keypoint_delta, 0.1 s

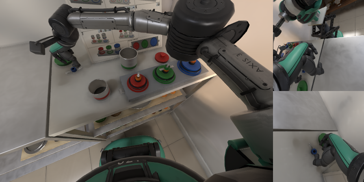R -298 325 319, -1 100 0, -94 0 35, 22, tips 17 21 106, 16 73 108, 6 43 74, -10 40 66, -22 39 60. L -427 241 142, 1 100 1, -88 0 47, 21, tips 16 -22 106, 17 -73 108, 6 -44 74, -9 -40 66, -21 -39 59. Base. Camera 352, 3 87 49, 100 -4 0

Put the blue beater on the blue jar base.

R501508498497501501506501499t500500500i500500500m500500500r500500500l500500500 L500500500496500502504500498t500501500i500500499m500500500l500500500 B500500500
